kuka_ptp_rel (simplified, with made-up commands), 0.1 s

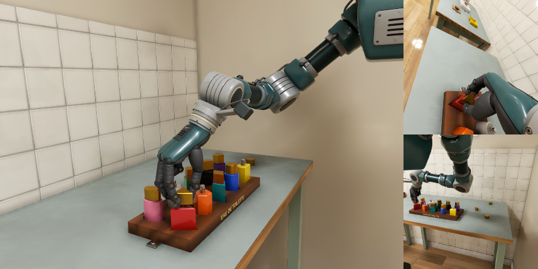R joints 49 -5 -84 87 28 -65 32, 392 294 94, 1 -2 -100, 53 85 -1, 18, tips 15 29 124, 25 62 126, 6 62 125, -10 42 56, -22 41 51. Torso joints 845. Base. Camera 84 750 316, 49 -85 -18, -87 -49 -3

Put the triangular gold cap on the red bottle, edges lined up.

PTP_REL {A1 0.44, A2 0.09, A3 -0.64, A4 -0.08, A5 0.23, A6 0.43, A7 0.55}
GRIP(3.2)
SET_thumb({thumb_x -0.6, thumb_y -5.3, thumb_z 1.4})
SET_index({index_x 0.2, index_y 3.8, index_z 0.8})
SET_middle({middle_x 0.1, middle_y 2.5, middle_z 1.0})
SET_ring({ring_x 0.1, ring_y 1.2, ring_z 0.0})
